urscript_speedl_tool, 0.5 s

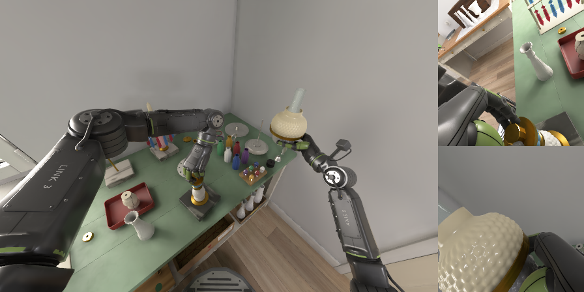R 258 374 452, -82 11 57, 57 0 82, 72, tips 15 5 124, 24 91 126, 6 93 125, -10 43 56, -22 41 51. L -89 461 332, 1 100 -1, 53 1 85, 21, tips 15 -29 124, 24 -65 125, 6 -65 125, -10 -43 56, -21 -42 51. Base. Head 1 43. Camera 665, 0 68 73, 100 0 0

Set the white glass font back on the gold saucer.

speedl(in_tool([0.000, 0.000, 0.000, 0.00, 0.00, 0.00]), a=5) # right
rq_move(105) # right
set_thumb([0.000, 0.000, 0.000]) # right
set_index([0.000, 0.000, 0.000]) # right
set_middle([0.000, 0.000, 0.000]) # right
set_ring([0.000, 0.000, 0.000]) # right
set_little([0.000, 0.000, 0.000]) # right
speedl(in_tool([0.000, -0.001, 0.000, 0.00, 0.00, -0.25]), a=5) # left
rq_move(181) # left
set_thumb([0.005, 0.029, 0.006]) # left
set_index([0.003, -0.022, 0.003]) # left
set_middle([0.000, -0.024, 0.005]) # left
set_ring([0.000, 0.000, 0.000]) # left
set_little([0.000, 0.000, 0.000]) # left
set_base([0.000, 0.000, 0.000])
set_head([0.00, 0.00])
